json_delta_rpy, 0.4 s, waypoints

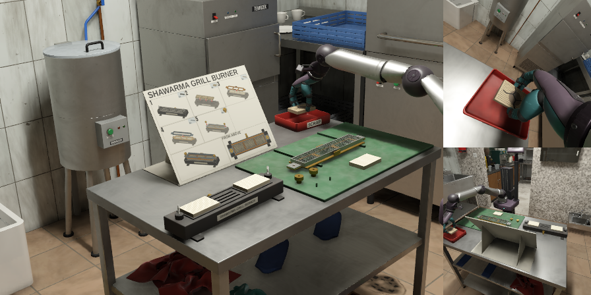R 838 19 67, 0 0 -100, 100 -4 0, 51, tips 15 14 124, 24 80 125, 6 80 125, -10 43 56, -22 42 51. Base. Camera -733 1537 751, 75 -55 -36, -60 -80 -5

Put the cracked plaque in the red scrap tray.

{"arm": {"position": {"x": -4.7, "y": -0.5, "z": -35.1}, "grip": 0.38, "thumb": {"thumb_x": 1.2, "thumb_y": 14.4, "thumb_z": -2.0}, "index": {"index_x": -1.3, "index_y": -8.3, "index_z": -0.8}, "middle": {"middle_x": 0.5, "middle_y": -7.6, "middle_z": -2.1}, "ring": {"ring_x": -0.4, "ring_y": -0.5, "ring_z": -0.2}, "little": {"little_x": 0.4, "little_y": 0.0, "little_z": -0.1}}, "base": {"forward": 0.1, "left": 0.1, "turn_left": 0.0}}
